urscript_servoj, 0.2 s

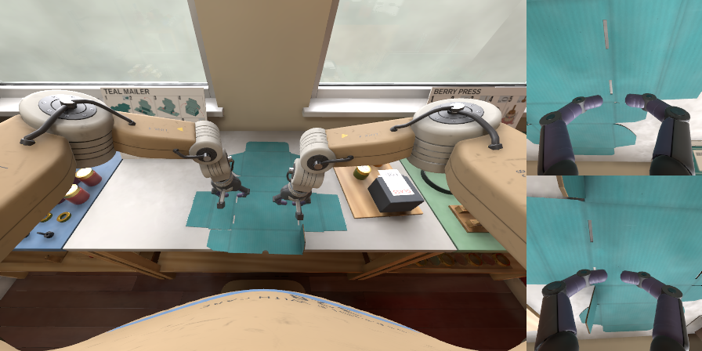R joints 86 7 -111 90 -64 -15 83, 404 -92 844, 19 5 -98, 1 100 6, 17, tips 0 -17 130, 0 16 130. L joints 89 7 -117 82 -58 -8 73, 439 113 840, 18 -4 -98, 4 100 -4, 30, tips 0 23 130, 0 -23 131. Torso joints 540. Base. Head 0 52. Camera 95 0 1403, 62 0 -79, 0 -100 0
servoj([1.5087, 0.1273, -1.9392, 1.5673, -1.1103, -0.2567, 1.4462]) # right
rq_move(221) # right
set_thumb([0.000, -0.017, 0.130]) # right
set_index([0.000, 0.016, 0.130]) # right
servoj([1.5539, 0.1244, -2.0389, 1.4298, -1.0109, -0.1364, 1.2803]) # left
rq_move(195) # left
set_thumb([0.000, 0.023, 0.130]) # left
set_index([0.000, -0.023, 0.131]) # left
set_torso([0.540])
set_base([0.000, 0.000, 0.0000])
set_head([0.0008, 0.9007])

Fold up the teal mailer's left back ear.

servoj([1.4640, -0.0583, -1.9827, 1.2733, -1.1056, -0.1907, 1.3808]) # right
rq_move(219) # right
set_thumb([0.000, -0.018, 0.130]) # right
set_index([0.000, 0.017, 0.130]) # right
servoj([1.5544, 0.1993, -2.0594, 1.2839, -0.9311, -0.0160, 1.0856]) # left
rq_move(198) # left
set_index([0.000, -0.022, 0.131]) # left
set_torso([0.539])
set_head([0.0036, 0.8992])
